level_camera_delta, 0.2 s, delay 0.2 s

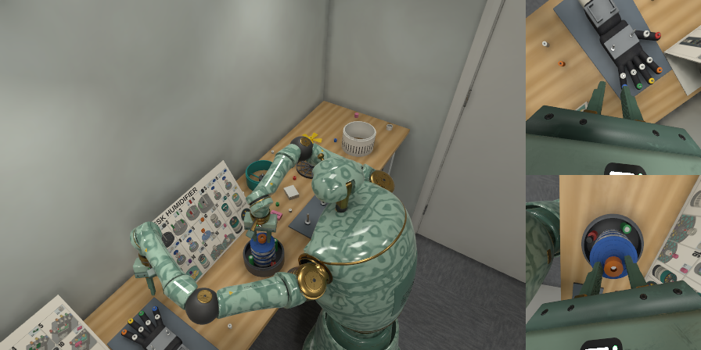R -68 1106 814, -2 100 1, -99 -2 15, 40. L -401 1086 607, 2 94 -34, -100 -1 -8, 28. Base. Camera 1251, -4 69 72, 100 6 0

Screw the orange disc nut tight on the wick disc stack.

R501500501501396500500 L500500500
